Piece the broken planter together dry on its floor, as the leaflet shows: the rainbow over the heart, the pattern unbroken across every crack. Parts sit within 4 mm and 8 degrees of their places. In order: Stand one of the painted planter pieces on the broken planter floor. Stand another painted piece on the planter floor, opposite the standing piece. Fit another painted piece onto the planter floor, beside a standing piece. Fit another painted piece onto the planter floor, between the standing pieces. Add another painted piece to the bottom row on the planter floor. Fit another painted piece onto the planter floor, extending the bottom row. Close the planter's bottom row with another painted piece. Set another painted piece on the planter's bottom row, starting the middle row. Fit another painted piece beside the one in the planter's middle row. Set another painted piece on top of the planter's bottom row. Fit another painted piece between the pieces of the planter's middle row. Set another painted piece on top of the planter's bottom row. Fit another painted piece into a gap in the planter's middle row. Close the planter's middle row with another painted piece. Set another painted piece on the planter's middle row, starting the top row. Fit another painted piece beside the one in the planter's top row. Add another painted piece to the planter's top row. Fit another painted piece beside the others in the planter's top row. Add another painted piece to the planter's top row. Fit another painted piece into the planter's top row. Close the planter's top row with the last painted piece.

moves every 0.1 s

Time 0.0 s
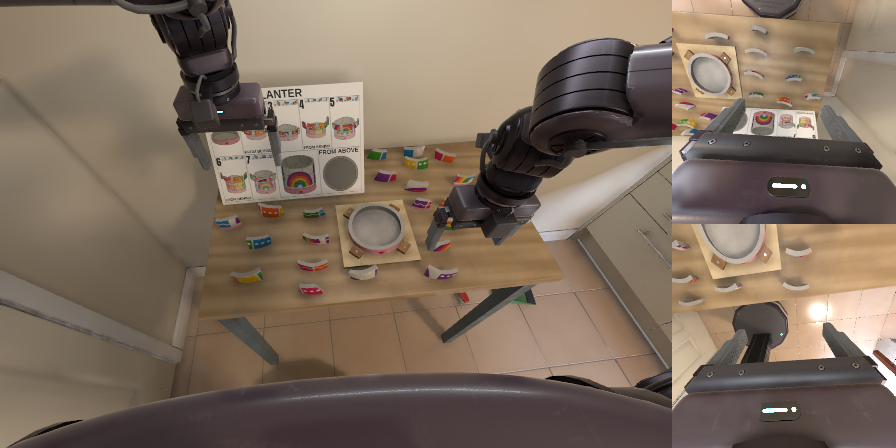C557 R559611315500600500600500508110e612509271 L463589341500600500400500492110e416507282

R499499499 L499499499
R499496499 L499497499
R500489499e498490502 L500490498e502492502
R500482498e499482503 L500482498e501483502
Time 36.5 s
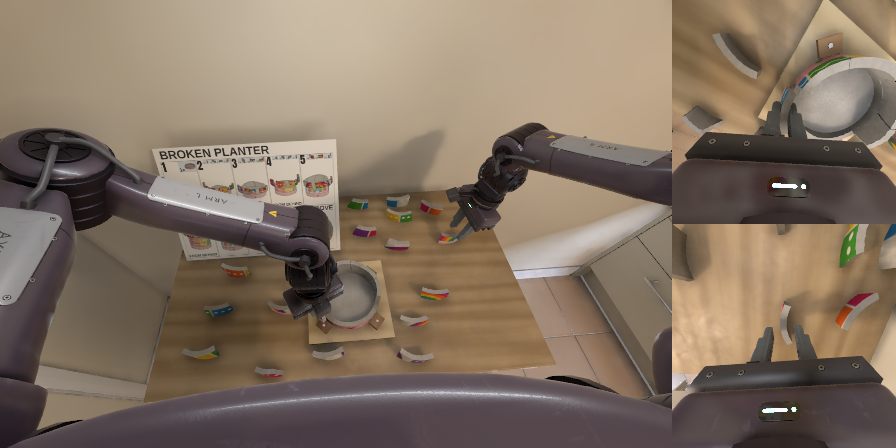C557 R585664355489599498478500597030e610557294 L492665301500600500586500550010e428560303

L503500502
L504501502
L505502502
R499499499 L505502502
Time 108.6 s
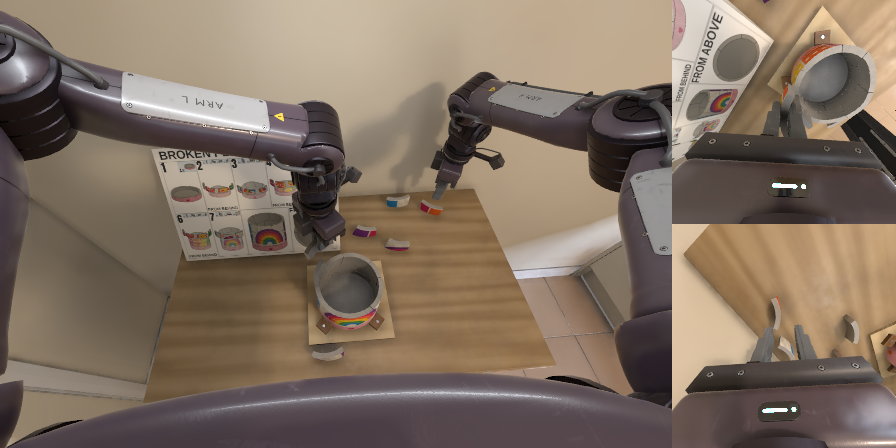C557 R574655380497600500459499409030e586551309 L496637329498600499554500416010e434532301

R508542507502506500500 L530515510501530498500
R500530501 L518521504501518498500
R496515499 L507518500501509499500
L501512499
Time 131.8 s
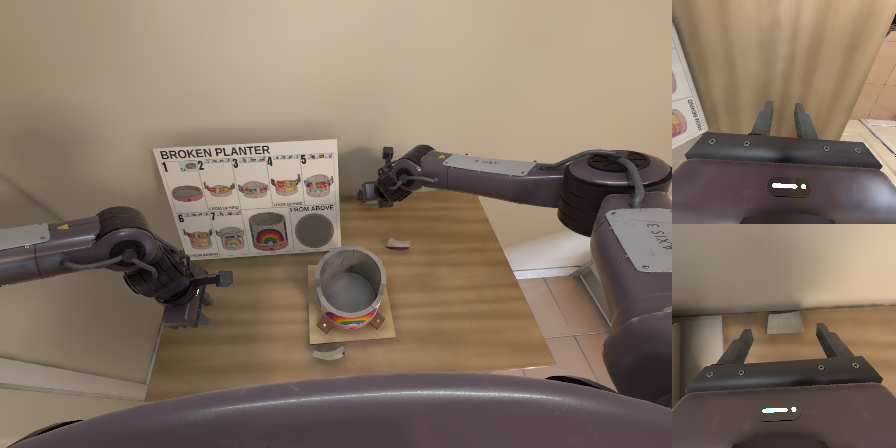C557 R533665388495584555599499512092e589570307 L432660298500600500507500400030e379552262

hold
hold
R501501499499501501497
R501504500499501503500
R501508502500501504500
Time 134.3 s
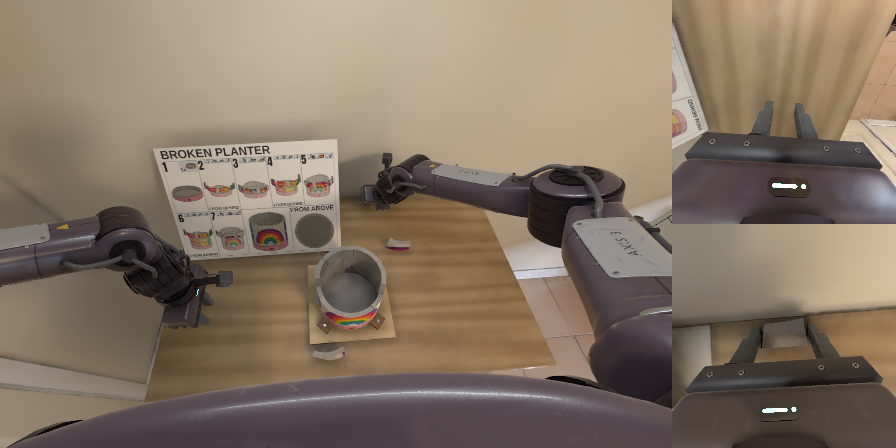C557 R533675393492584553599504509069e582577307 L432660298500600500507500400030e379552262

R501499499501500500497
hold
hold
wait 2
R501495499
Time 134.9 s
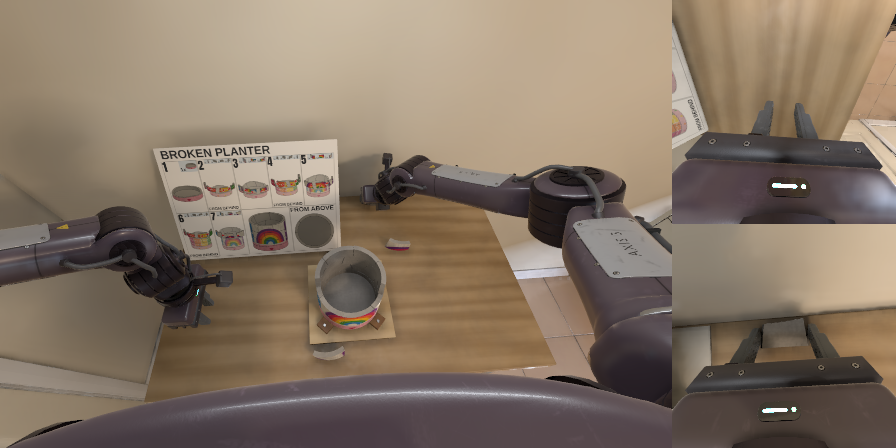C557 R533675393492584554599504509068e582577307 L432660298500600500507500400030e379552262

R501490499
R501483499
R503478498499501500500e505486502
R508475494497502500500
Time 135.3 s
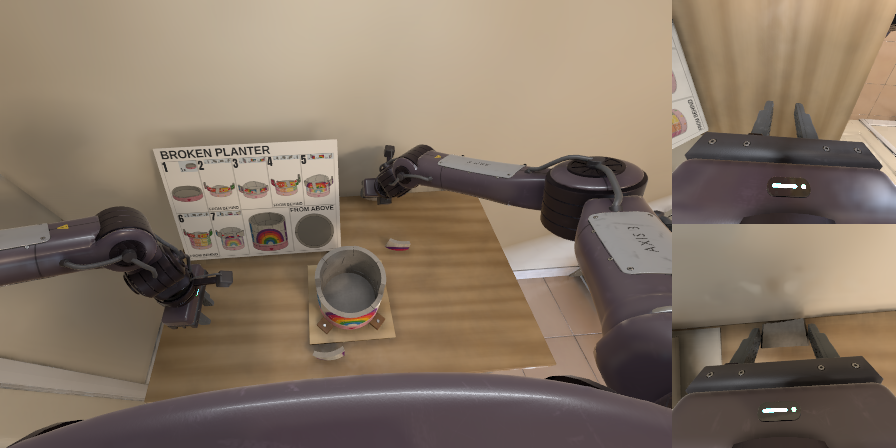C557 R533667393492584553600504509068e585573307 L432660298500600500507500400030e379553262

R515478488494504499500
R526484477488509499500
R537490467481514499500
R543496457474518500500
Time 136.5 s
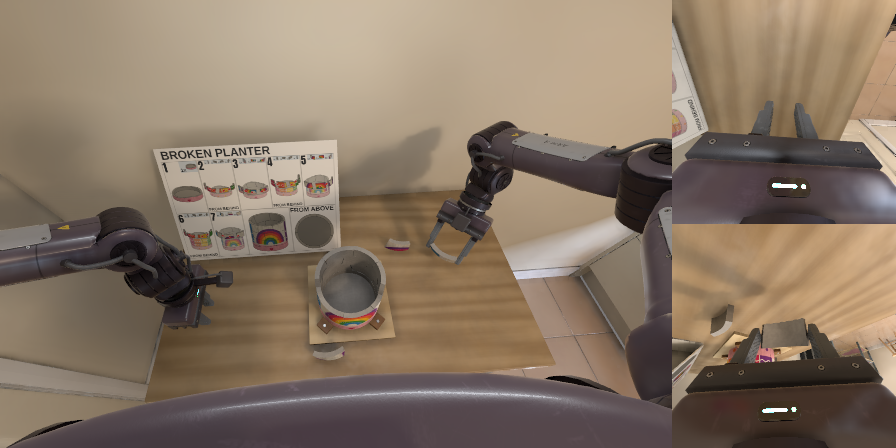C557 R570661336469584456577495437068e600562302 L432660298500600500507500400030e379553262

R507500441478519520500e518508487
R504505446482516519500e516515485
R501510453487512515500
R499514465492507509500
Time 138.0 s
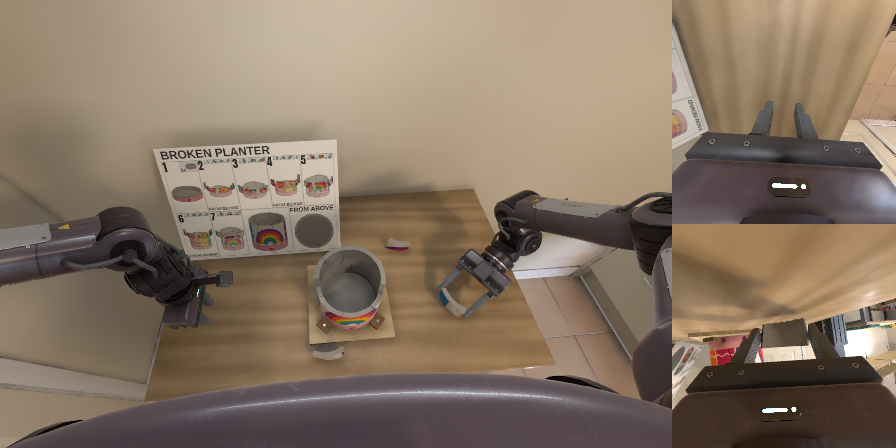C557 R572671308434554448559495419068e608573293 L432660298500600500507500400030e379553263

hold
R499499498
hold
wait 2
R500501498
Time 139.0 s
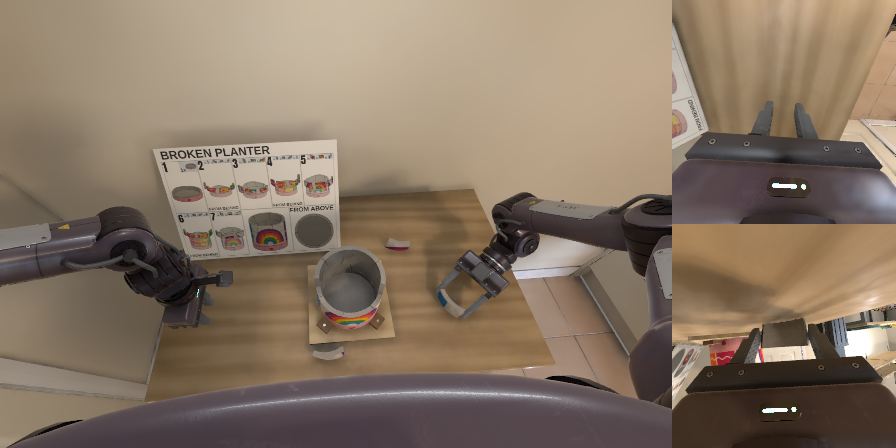C557 R572673308434554448559494419068e607575294 L432660298500600500507500400030e379553263

R499503499
R499501499500500500520
hold
hold
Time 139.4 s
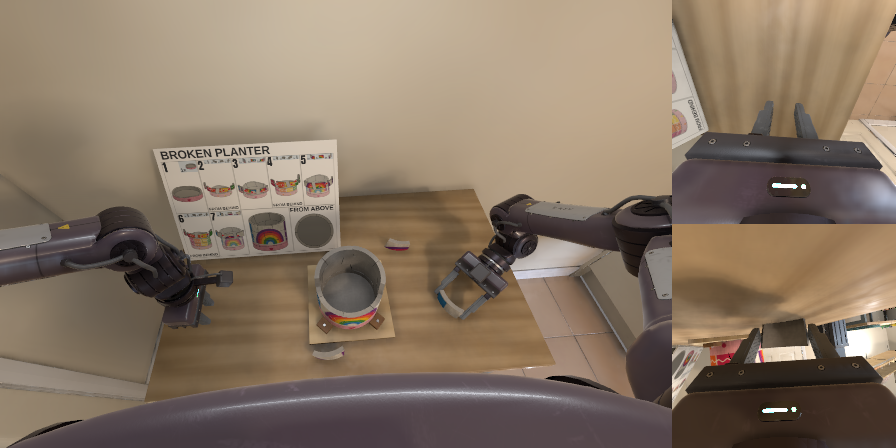C557 R572674308434554448559494419068e606576294 L432660298500600500507500400030e379553263

hold
hold
hold
hold
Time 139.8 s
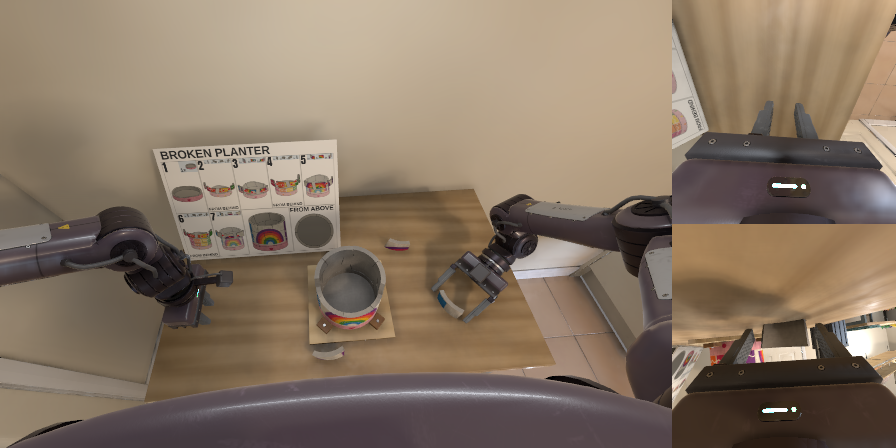C557 R572674308434554448559494419088e606576294 L432660298500600500507500400030e379553263

R502496500
R505491502
R507483505
R508476505500499500500
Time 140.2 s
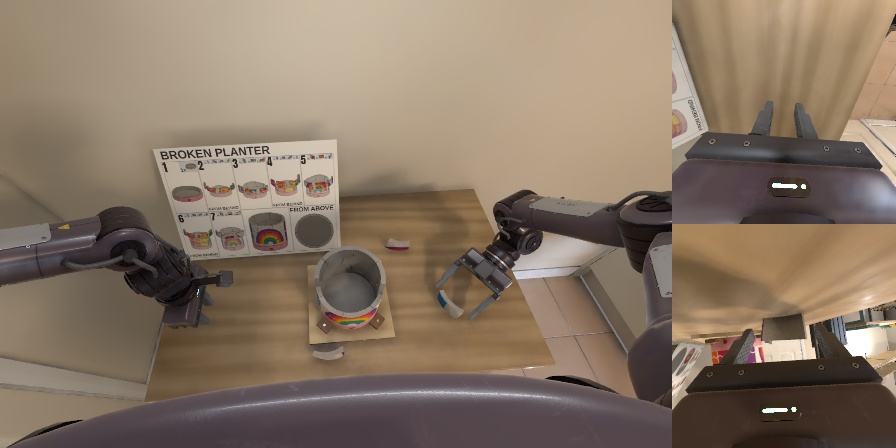C557 R574670309434554448559494419088e606573295 L432660298500600500507500400030e379553263

R507475503502494498500
R505479500505488495497
R505488498510477491500
R506497496514467488500e493475510
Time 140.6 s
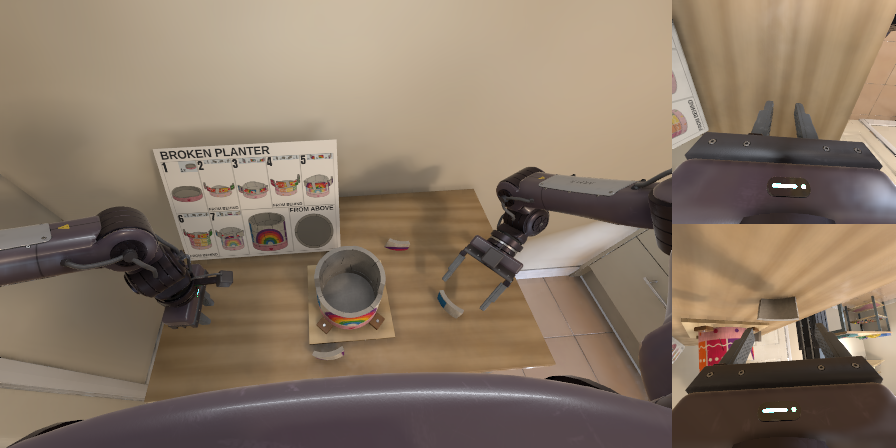C557 R577662310449563441573496432088e608564296 L432660298500600500507500400030e379553263

R503502496519462488500e497474507
R500503496523460490497e503474501
R497503496525458494500
R494503497525458498497
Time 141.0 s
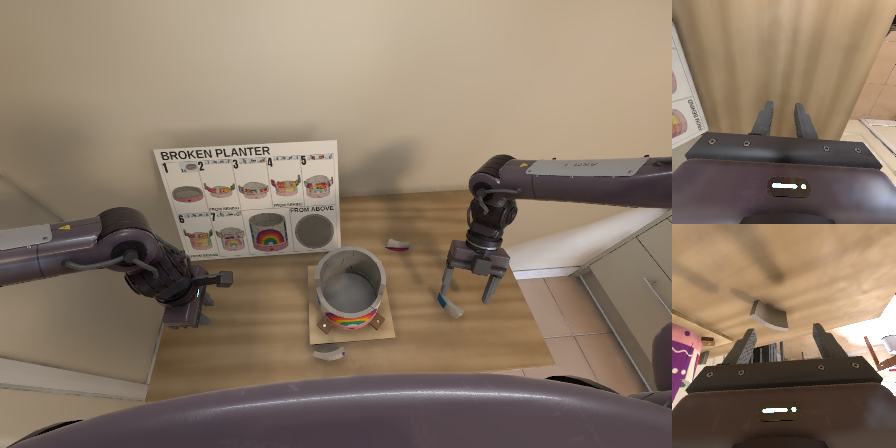C557 R578664309495586450599497485082e610553296 L432660298500600500507500400030e379553262

R492503497524459503500e516497485
R489503498523460506497
R489502499520465508500e522511474 Le500500502
R490501498515472508497e520514473
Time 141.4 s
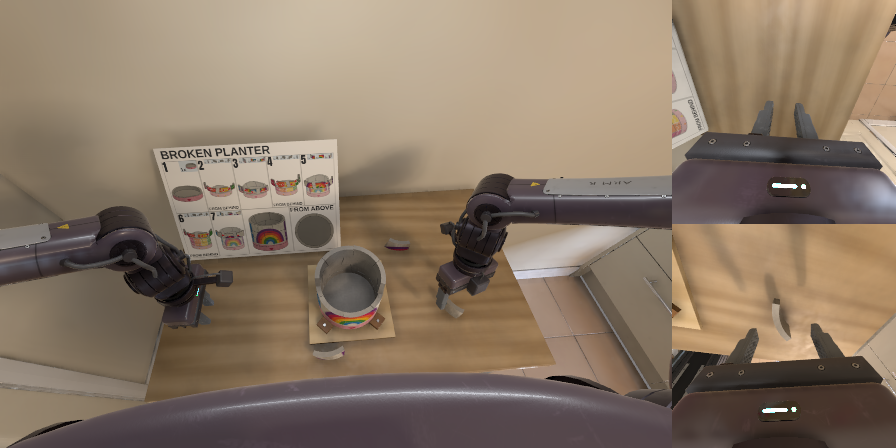C557 R573664309507598484590500543076e618553287 L432660298500600500507500400030e379552263

R494501497508484505500e512510483
R497501499503493502497e505504494
R498501500501498501500
R499499499500500500497
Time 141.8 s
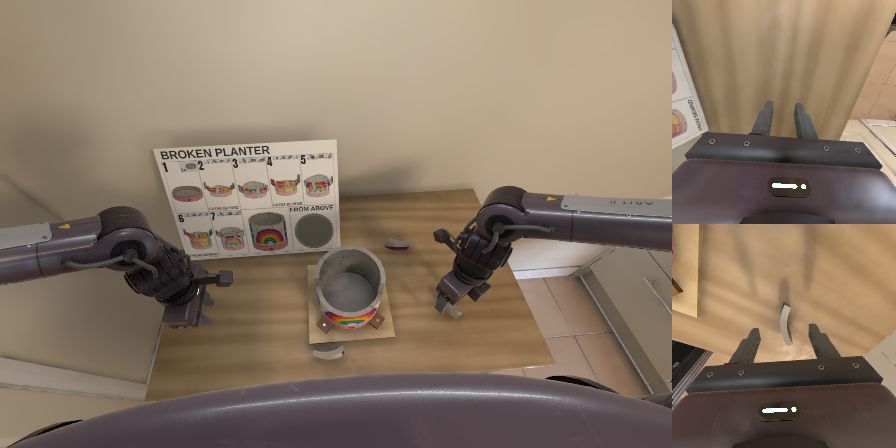C557 R571665308504600493582501557070e622556282 L432660298500600500507500400030e379552263

hold
R500499499500500500497
hold
R500500499500500500497
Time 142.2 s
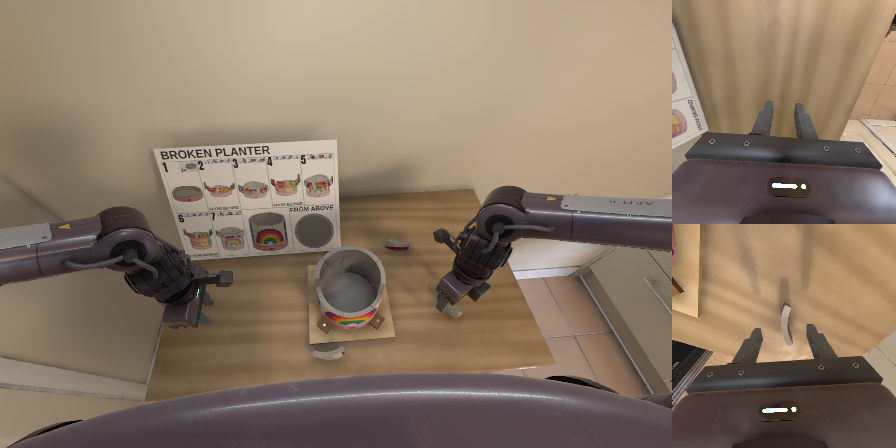C557 R571665308505600492582500557064e622556282 L432660298500600500507500400030e379552263

hold
R500500499500500500497
hold
R500499499501500500497
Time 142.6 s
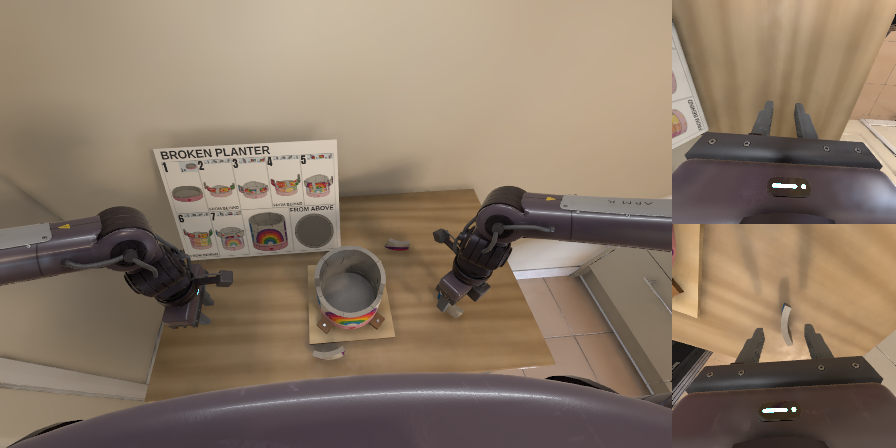C557 R571665308505600492582501557058e621556282 L432660298500600500507500400030e379552263

hold
R500499499500500500497
hold
R500500499500500500497
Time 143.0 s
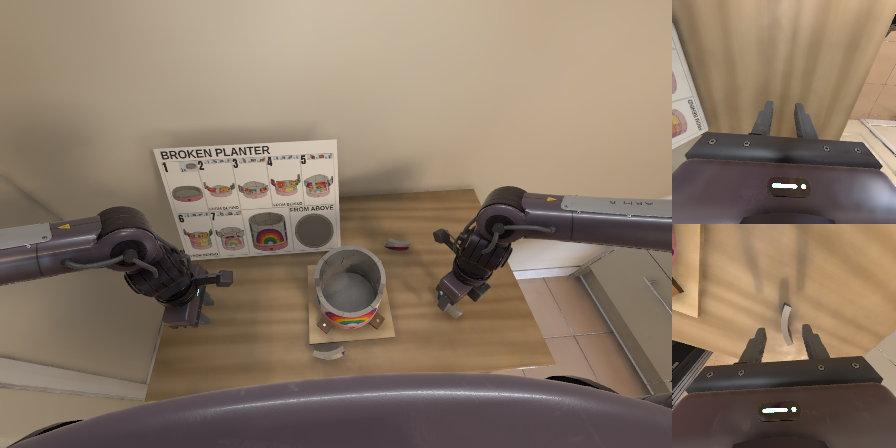C557 R571665308505600493582500558052e622556282 L432660298500600500507500400030e379552263

hold
R501499499500500500497
hold
R500499499500501500497
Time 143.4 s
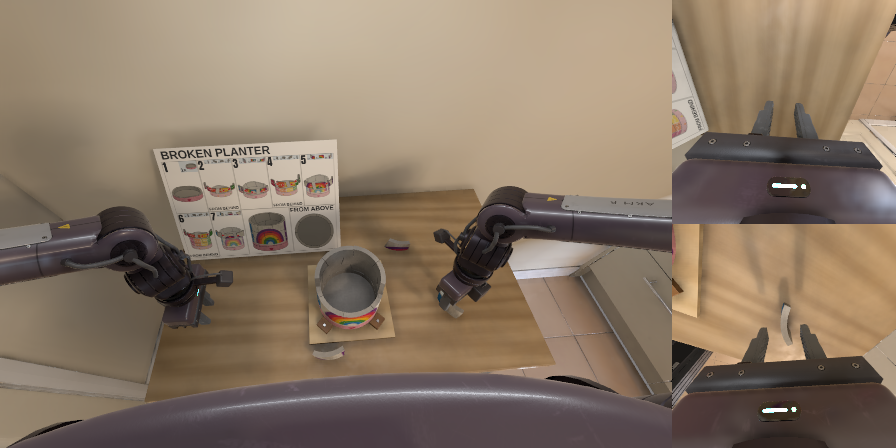C557 R571665308505600493582500557046e622556282 L432660298500600500507500400030e379552263

hold
R500500499500500500497
hold
R500499499500500500497
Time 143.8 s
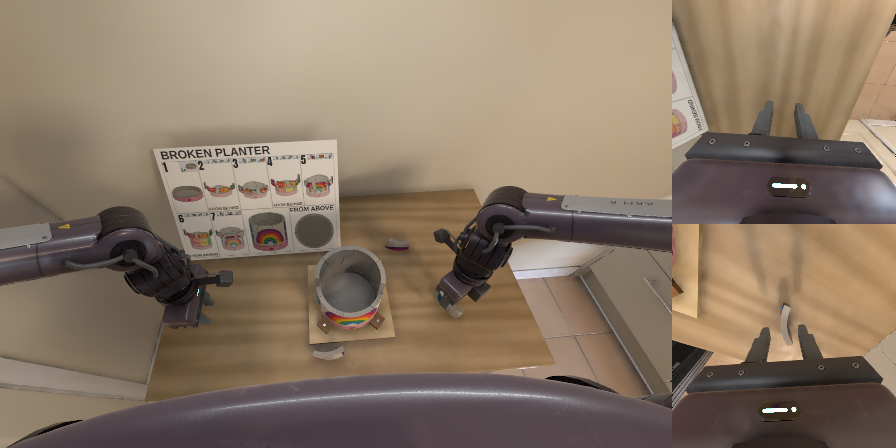C557 R571665308505600493582500557040e622556282 L432660298500600500507500400030e379552263

hold
R499499499500500500497
R500500499
R500501499500500500496
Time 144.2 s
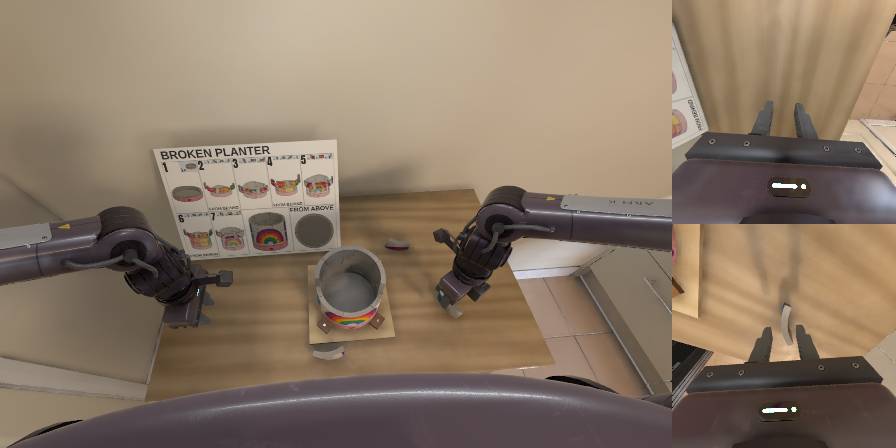C557 R571665308505600492582500557034e622556282 L432660298500600500507500400030e379552263

R501505499
R501509498501501500500
R501514498
R501517498501500500470
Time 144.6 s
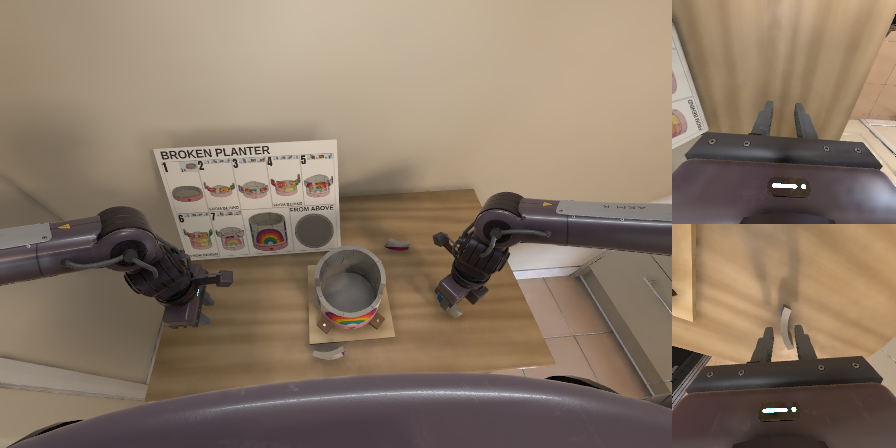C557 R571669308505600493583500556030e621557283 L432660298500600500507500400030e379552263

R501515498
R500511498
R500508498
hold
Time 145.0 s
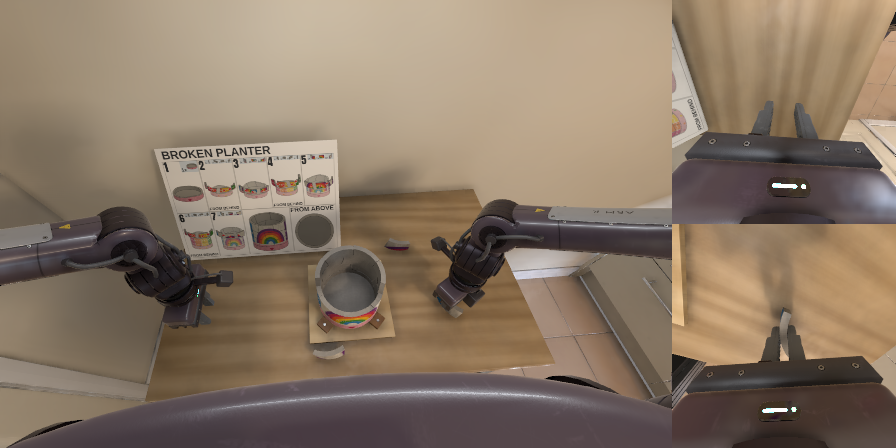C556 R572672309505600494582499557010e621559284 L432660299500600500507500400030e380552264

hold
hold
R501494498
R500477498
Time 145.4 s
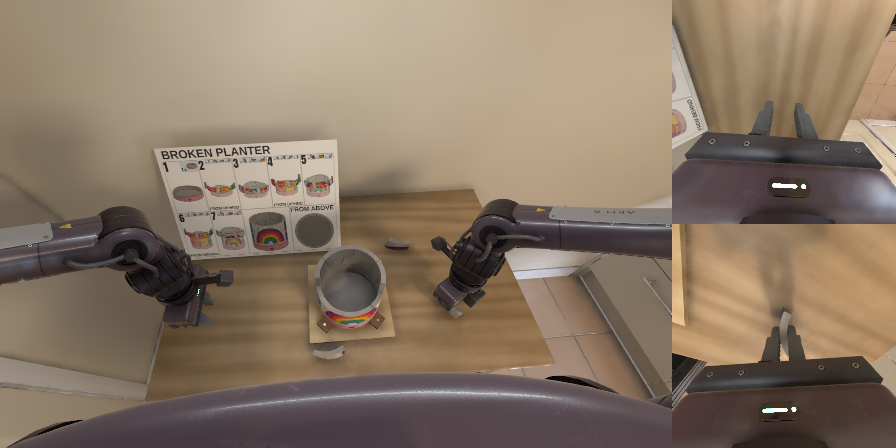C556 R572672308505600494582500557010e621559284 L432660299500600500507500400030e380552264

R495451497
R488433492e508478489 Le501500502
R473429486500501500500e499476501
R458434481500501501500e487477517
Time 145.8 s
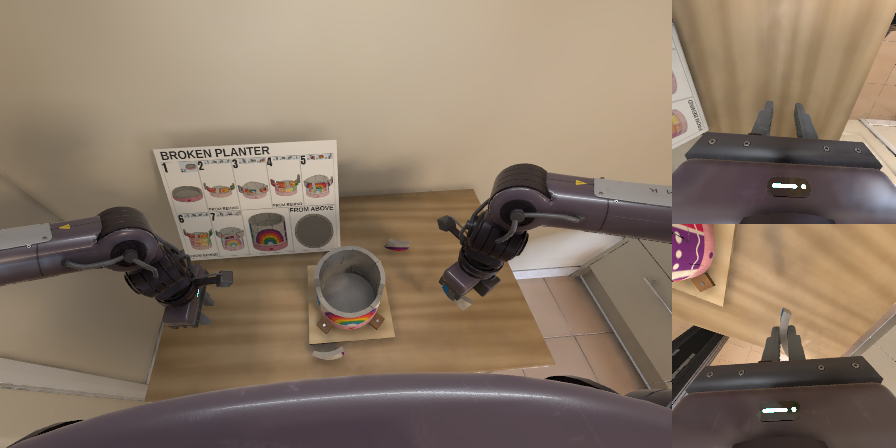C557 R565646305503600494583500556010e624551279 L432660298500600500507500400030e379552263

R445456476501501501500e471469536
R437479473e454469551
R434492471501501500500e441481556
R436497472501501501500e435493550
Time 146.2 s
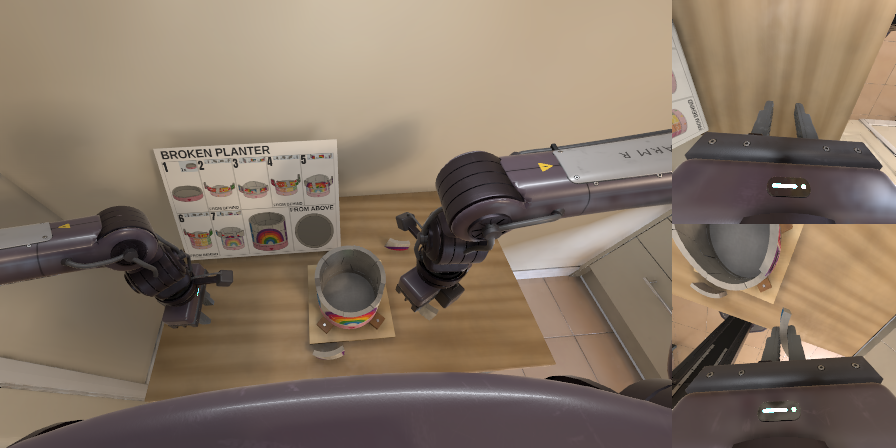C557 R539633294503600496584499555010e605539298 L432660298500600500507500400030e379552263

R452499478e447499533
R470500486e465501518
R479500490501500502500
R481499491
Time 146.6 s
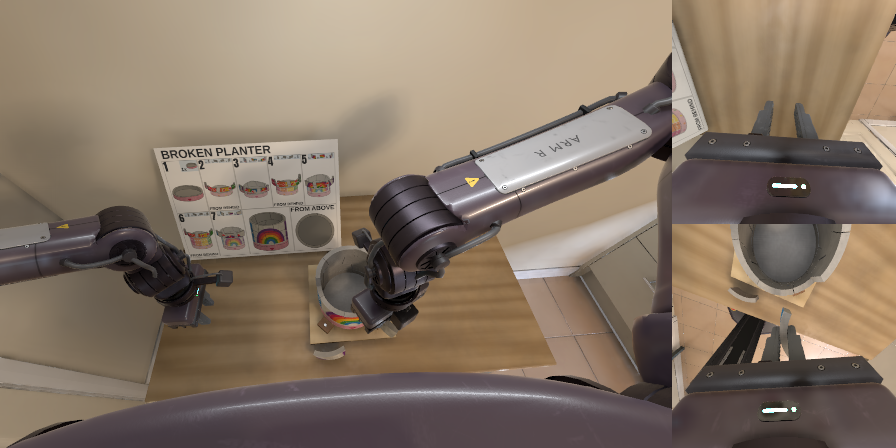C557 R523633287502600497584500554010e588539309 L433660298500600500507500400030e380552263

R480499492e477508510
R478500493e479533510
R467500502501501500500e473538512
R452499516502501501500e455503509
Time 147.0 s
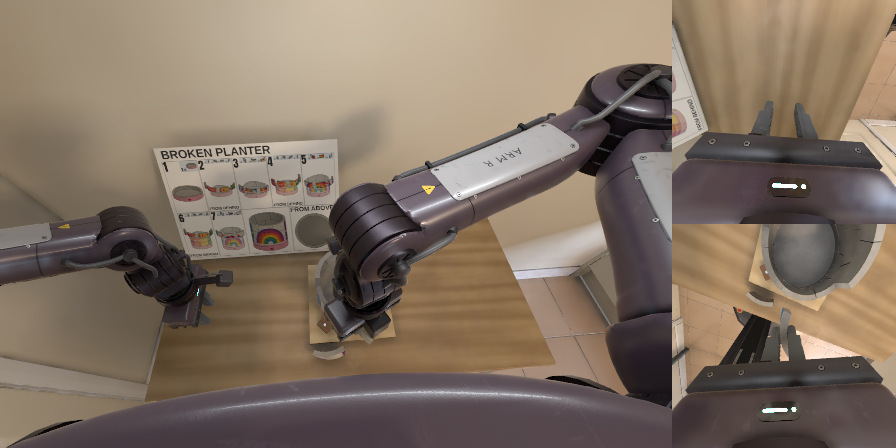C557 R511634286501600498584500554010e576550314 L432660298500600500507500400030e380552263

R450499527502501501500e453470504
R461499534e468466499
R478503530501500502500e485483498
R492512519e493500500
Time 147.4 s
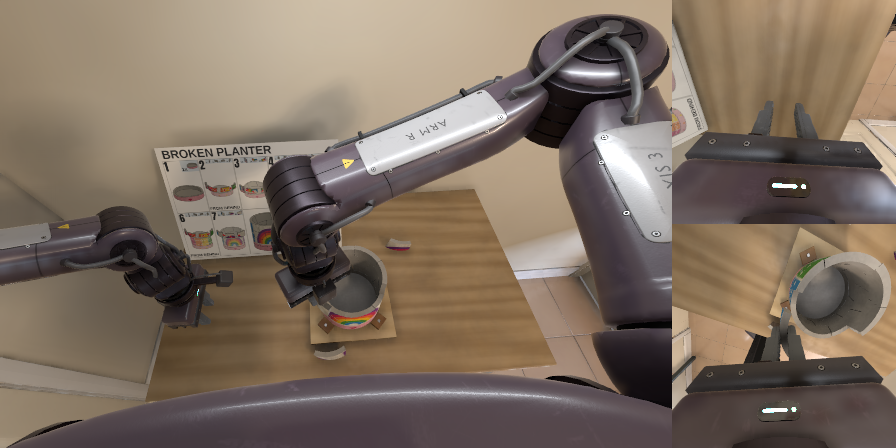C557 R495633297501600499585500553010e562539314 L433660298501600500507500400030e381552263

R499519508
R501522502
R501517499
R500508498
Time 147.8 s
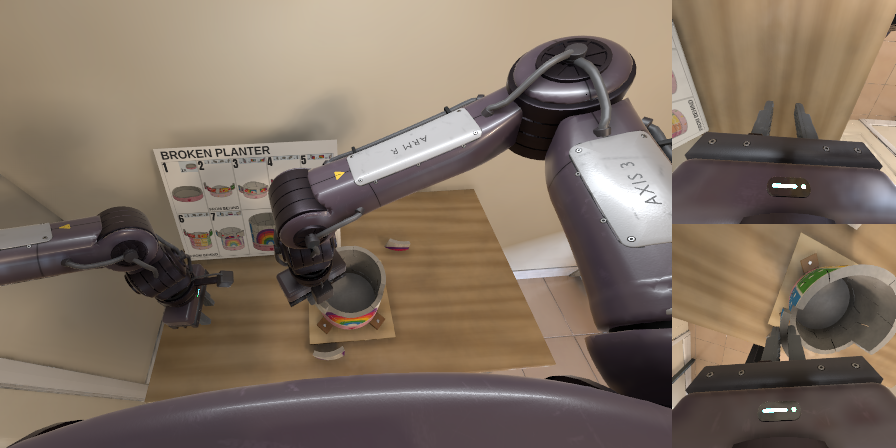C557 R493643301499600500585501553010e559544315 L433660298500600500507500400030e380552263

hold
hold
hold
hold
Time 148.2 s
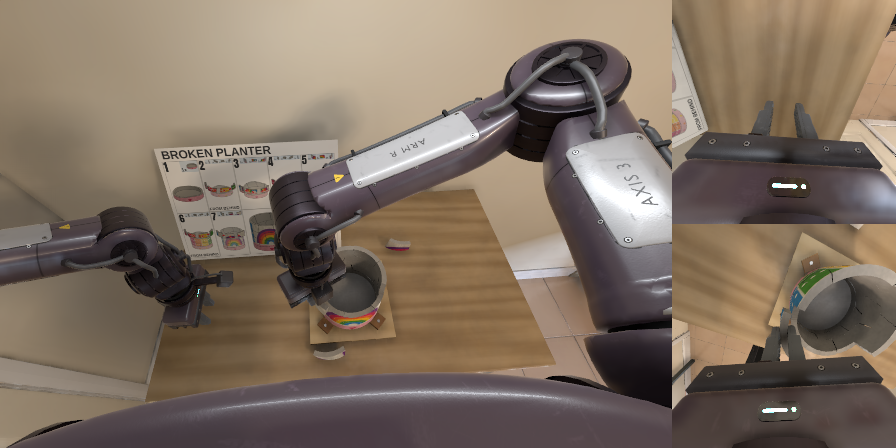C557 R493643301499600500585501553010e559544315 L433660298500600500507500400030e380552263

hold
hold
hold
R502500499
hold
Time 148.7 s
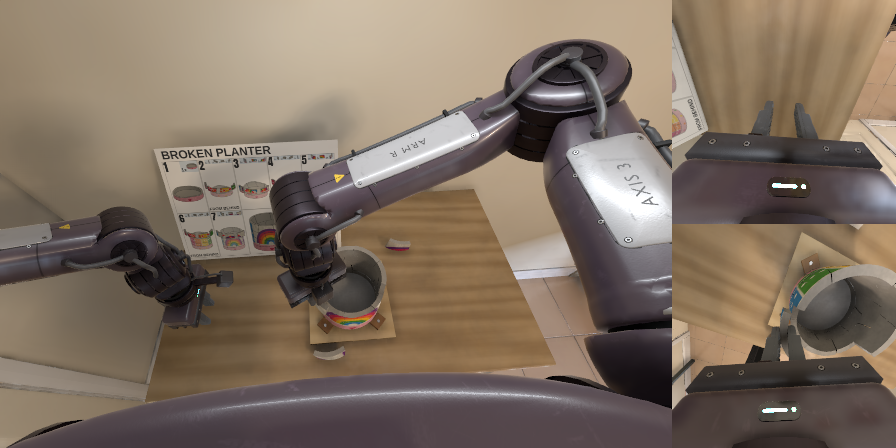C557 R493643301500600500585500553010e559544315 L433660298500600500507500400030e380552263

hold
R502499499
R503499500
R504499501
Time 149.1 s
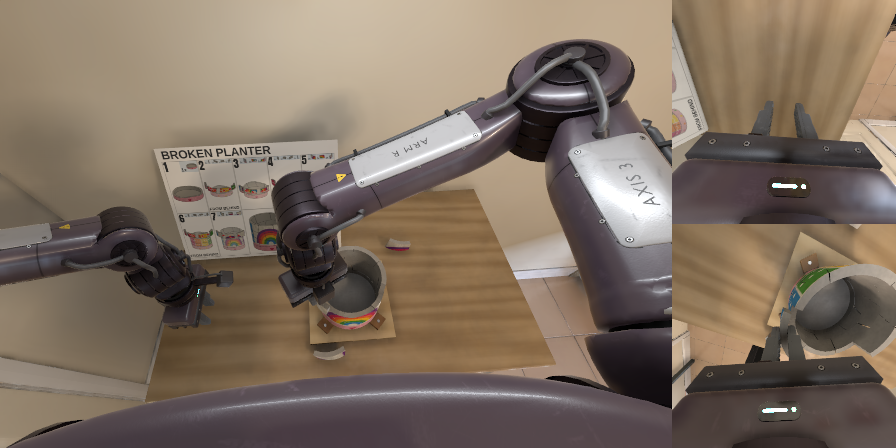C557 R494644301499600500585501553010e560544315 L433660298500600500507500400030e380552263

R505500502
R506501502
R507502502501500499500
R507502502
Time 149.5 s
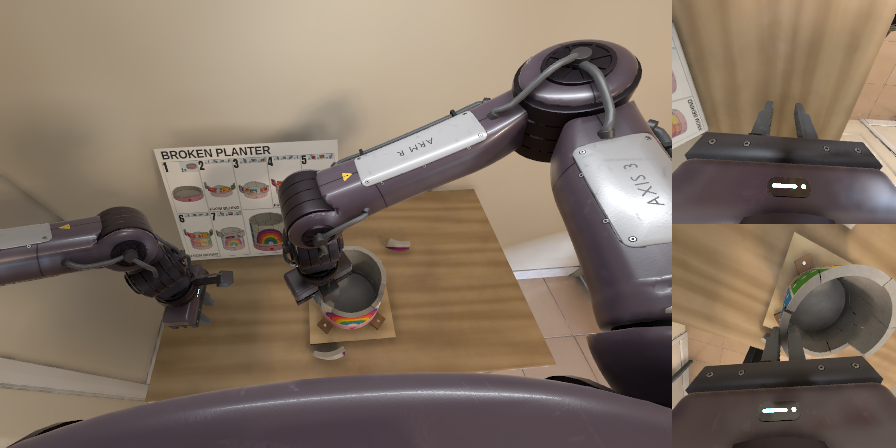C557 R496644302500600500585499553010e561544315 L433660298500600500507500400030e380552263

R504502501
R502502500
hold
R501501499500501501520
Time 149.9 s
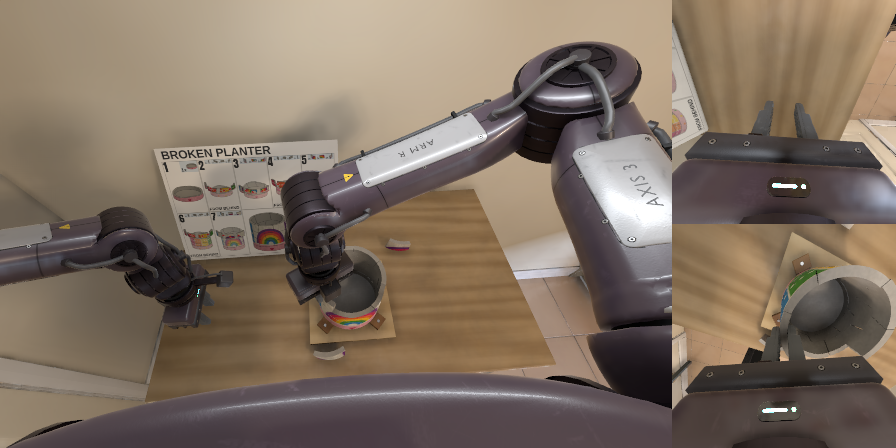C557 R497645303500600501585499553010e562544315 L433660298500600500507500400030e380552263

R501501499
R502501499500500500500
hold
hold
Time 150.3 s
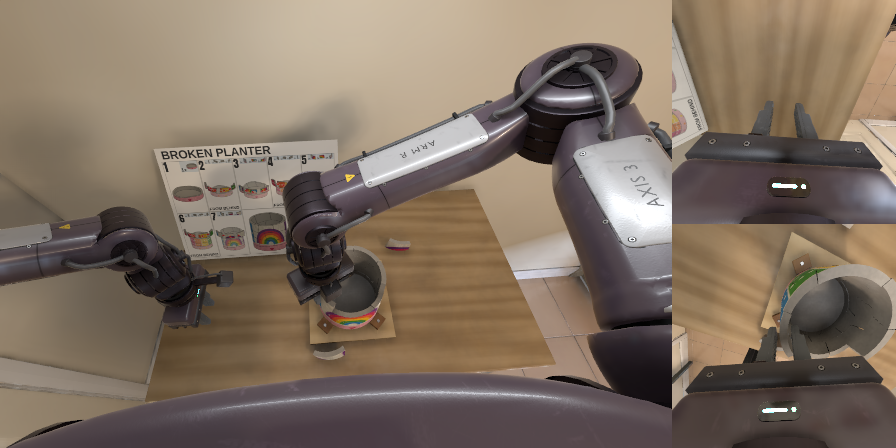C557 R497645303500600501585500553020e562545315 L433660298500600500507500400030e380552263

hold
R501499499
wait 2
R501492499
R502485500
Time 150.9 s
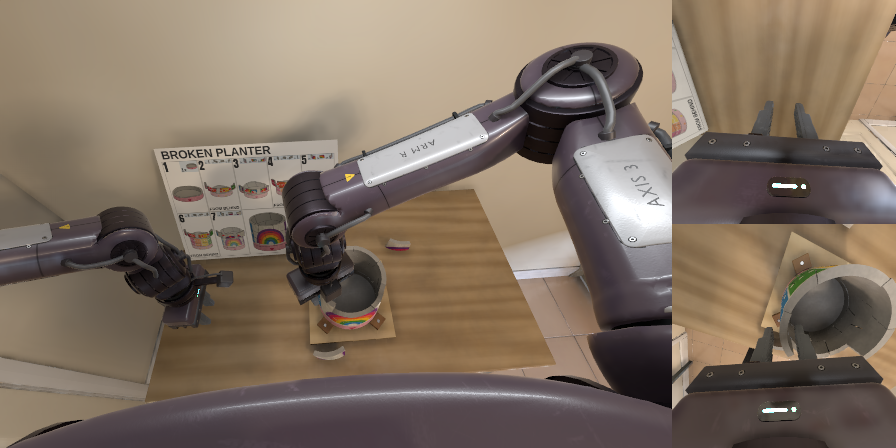C557 R497645303500600500585500553030e562544315 L433660298500600500507500400030e380552263

R504479502500498500500
R510477507500495500500e513484497
R524484520501489501500e526483494
R538492533501482501500e539486491
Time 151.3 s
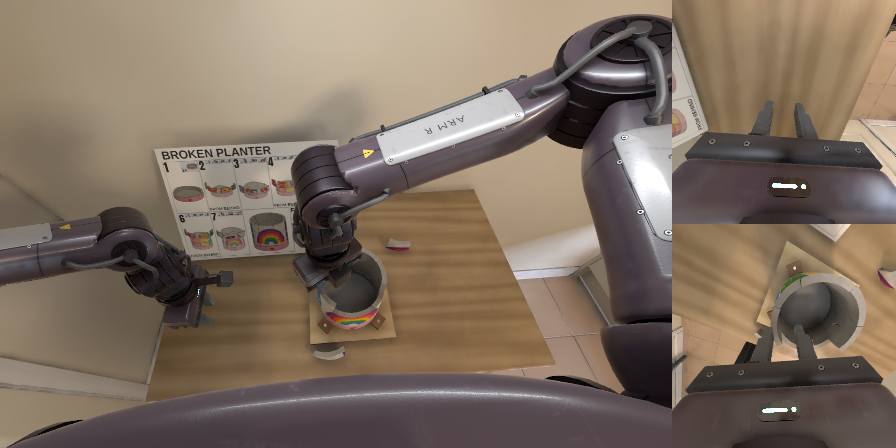C557 R502636308499600501580500560030e570538313 L433660298500600500507500400030e380552263

R549497542501477501500e546489487
R553499546501475502500
R553500547501473502500
R553501547502473501500
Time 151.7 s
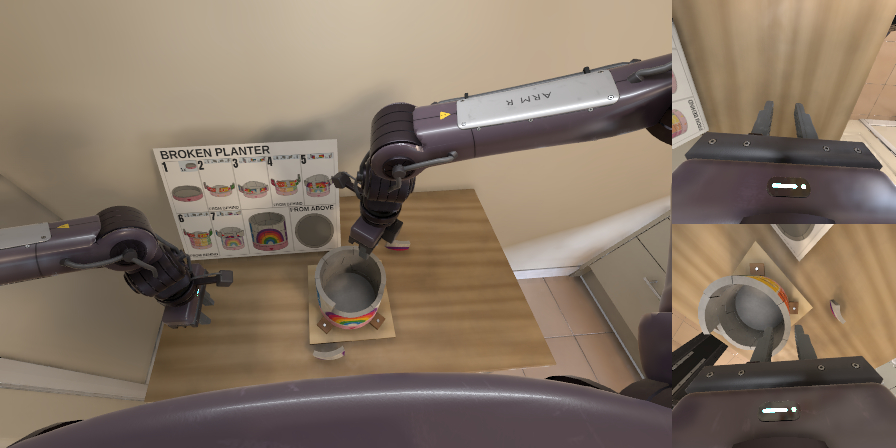C557 R523635328496600501552501585030e590534306 L432660298500600500507500400030e379552263

R552510546502474501500e522501489
R549523543501475502500e514511495
R538538533501481501500e507526502
R525549521501488501500e501535506
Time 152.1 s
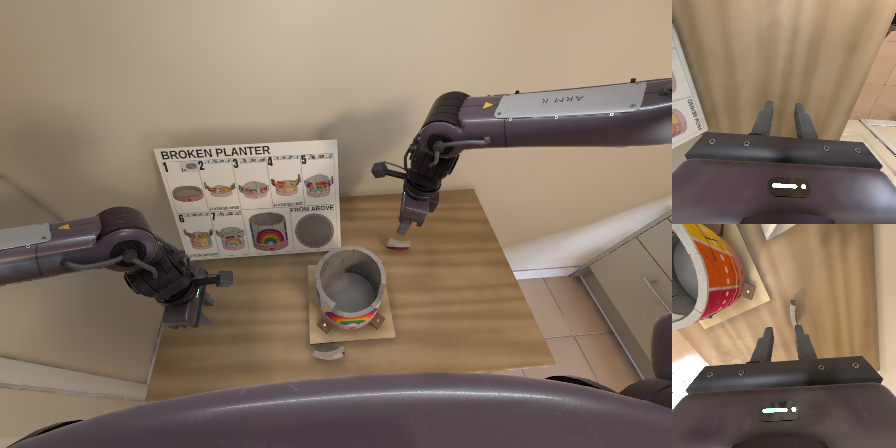C557 R544646347493600501520500598030e598539304 L432660298500600500507500400030e379552263

R512551509501493500500e494536508
R503546501
R499528498
R498511498
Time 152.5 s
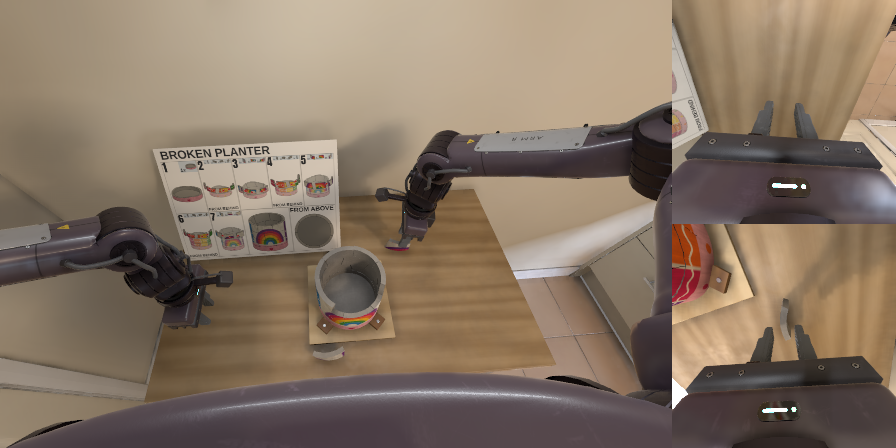C557 R547664349493600500513500599030e596551306 L432660298500600500507500400030e379552262

R499502499
hold
hold
R499504499
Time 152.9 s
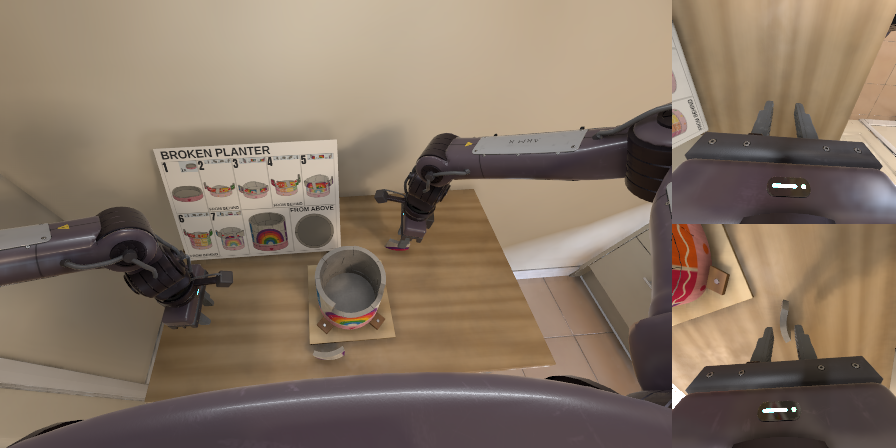C557 R547665349493600501514500599030e596552306 L432660298500600500507500400030e379552263

R498509499
R498514499
R498517499500500501470
R499515499
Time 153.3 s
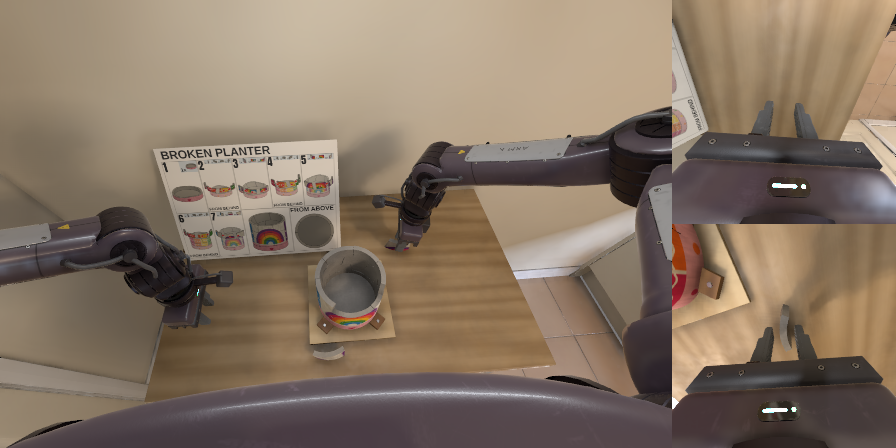C557 R546671349493600501514500599030e594556307 L432660298500600500507500400030e380552263

R500510499
R500505498
hold
hold
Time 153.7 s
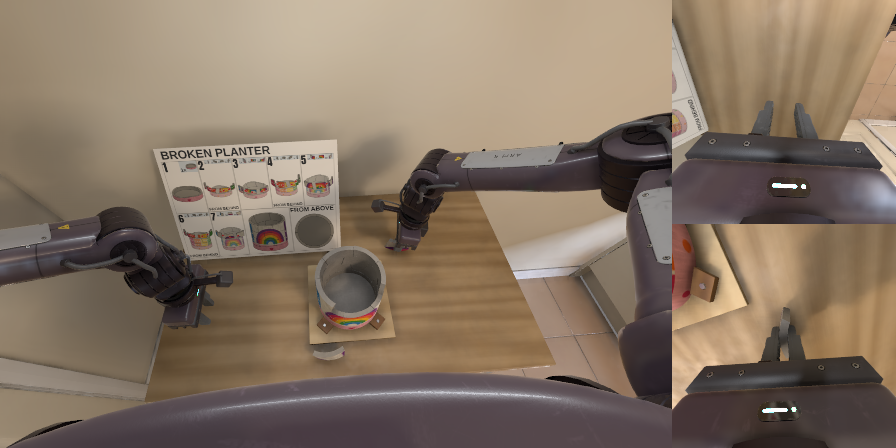C557 R546674349493600501514500599010e593557307 L432660298500600500507500400030e379552263

hold
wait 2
R500488499
R500473499
R500452495e510472495 Le501500503
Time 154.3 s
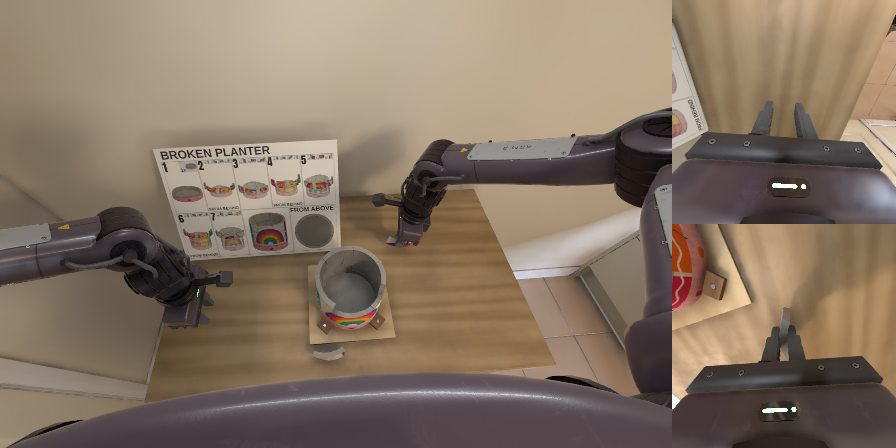C557 R546666349493600501514500599010e595554306 L432660298500600500507500400030e379552262

R499435487
R496428470499500499500
R492430453499500498500e521467480
R489443439499499498500e519473480
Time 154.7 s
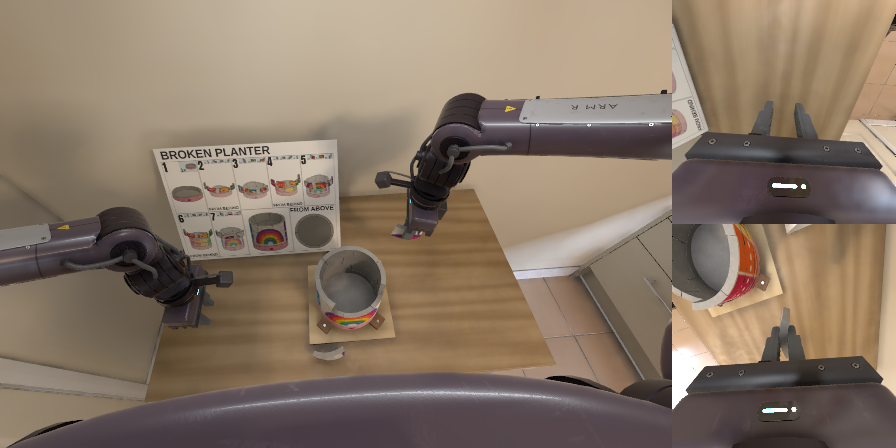C557 R543639337494600502514499599010e604539299 L432660298500600500507500400030e379552262

R488459430499499498500e513483484
R487479428499499498500e506491492
R485494429498499498500e496495502
R474500435498499498500
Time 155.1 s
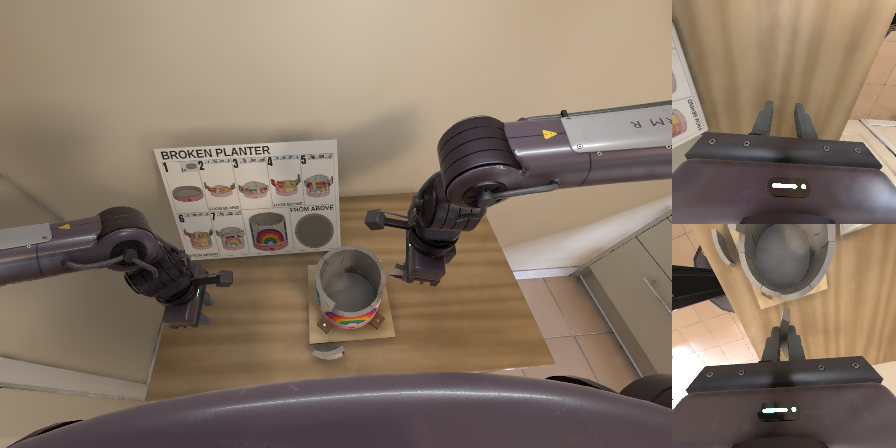C557 R536628304497600501512499599010e608534295 L432660299500600500507500400030e379552263

R462501444499499498500
R449501463499500498500
R442503482499500499500e428497532
R452517494499499499500
